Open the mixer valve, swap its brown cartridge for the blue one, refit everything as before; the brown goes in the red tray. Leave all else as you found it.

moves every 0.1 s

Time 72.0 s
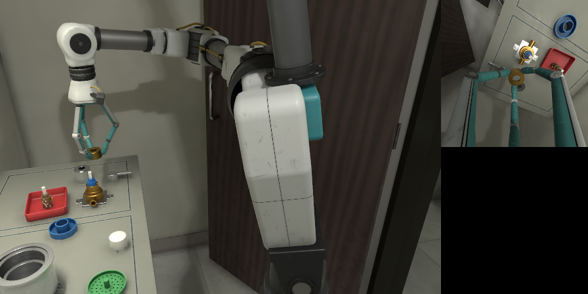C526 R416609462500600501403500476032t500483698i521512699m478513699e489548515

R500505449500487500500
R500510463500491500500
R501509479
hold
R501501496499499500500
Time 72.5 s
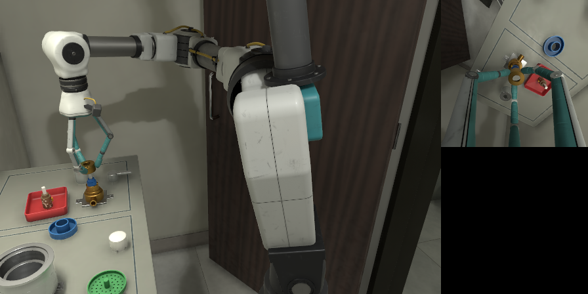C526 R416612450500600501406500467032t500483698i521512699m478513699e480549511

hold
hold
hold
R502507500
R503515501t500512496i478489492m522489492
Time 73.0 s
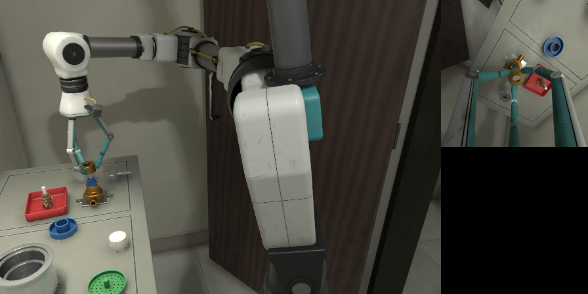C526 R416613450500600500406500466032t500483698i521512699m478513699e480549511

R504523501e506506503
R503525500
R502521499
R501517499
R501513499
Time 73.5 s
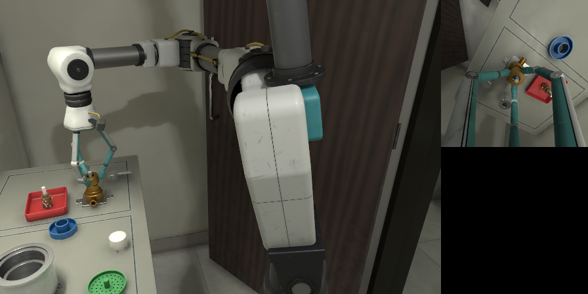C526 R417622450500600500406500466032t500483698i521512699m478513699e481552512

R501511499
R501508499
hold
R501502499501500500500i478491492m521490493
hold
